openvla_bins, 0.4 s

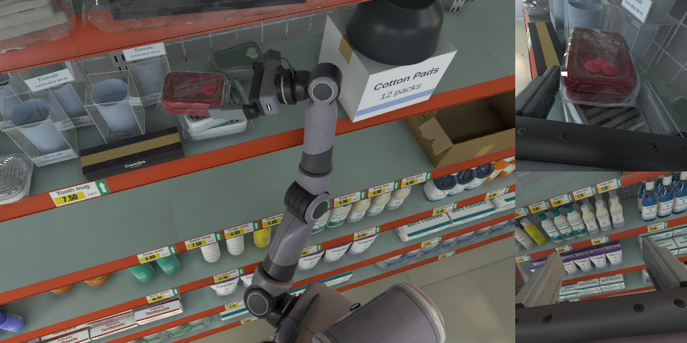R 656 399 851, -31 -59 75, 95 -21 23, 94. L -73 -160 769, -95 2 32, 15 -85 50, 94. Camera 2222, 1 -50 -86

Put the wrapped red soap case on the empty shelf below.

128 128 128 128 128 128 255 110 127 130 128 125 120 255
